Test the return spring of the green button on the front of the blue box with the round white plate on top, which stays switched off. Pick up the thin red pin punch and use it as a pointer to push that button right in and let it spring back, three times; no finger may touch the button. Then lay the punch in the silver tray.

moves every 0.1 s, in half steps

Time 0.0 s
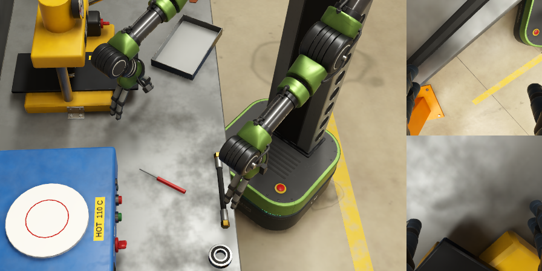C554 R464834523500600500435500424126t500425646i512574647m488574647e505747571 L547834451500600500565500576126t500575645i512426647m488426647e589747499

R503498503 L503498503
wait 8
R503496499 L502496501500502500500t500499500i500501500m500501500
R507490488503504499500 L493488495499510502500t500491500i500509500m500509500
R513480475504510500500 L485482489500520504500t500488500i500512500m500512500
R514470456504514502500 L472474484502534505500t500489500i500511500m500511500
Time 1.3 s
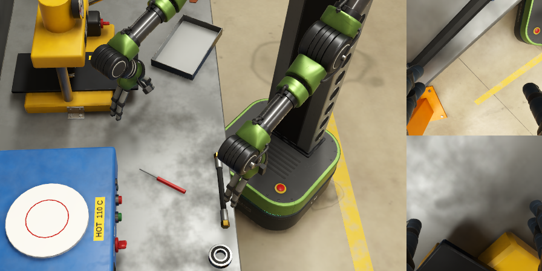C554 R464833521501600501433501426126t500425646i512574647m488574647e504745569 L546833450499600500569500573115t500567646i512435647m488435647e588746498

R512464440500516504500 L464470483501546507500t500489500i500511500m500511500
R502460427492512510500 L457466484501558509500t500489500i500511500m500511500
R490458420483508515500 L455466488501564509500t500489500i500511500m500511500
R479454422475502518500 L453466493501568509500t500489500i500511500m500511500
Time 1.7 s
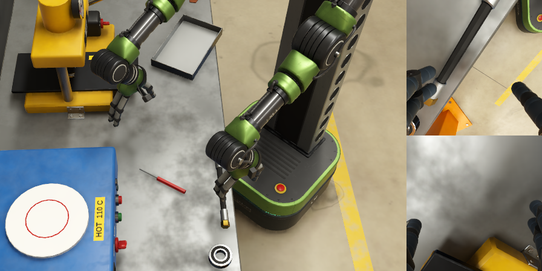C554 R464827510496600499428496431126t500425646i512574647m488574647e503738562 L539828447495600502587503549088t500553646i512448647m488448647e582740496

R472450423472498521500 L453464498500568511500t500489496i500511495m500511495
R471442429471494522500 L454462502498570510500t500489492i500511491m500511491
R473432435471492522500 L457460504499568508500t500487485i500513485m500513485
R477420441474490521500 L456458506499568508500t500488487i500512488m500512488
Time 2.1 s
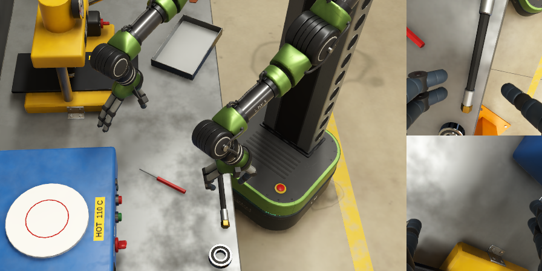C554 R459819496484597483431477431126t500425646i512574647m488574647e506740562 L531823446491599505599508512057t500538638i512464638m488464638e578738498

R481414447474490521500 L458454506500568506500t500489492i500511493m500511493
R484412450474490521500 L459452509500570506500t500490497i500509498m500509498
R485410453471490522500 L459452509500570506500t500494497i500504498m500504498
R487408458471490522500 L461452510498570506500t500497500i500503500m500503500
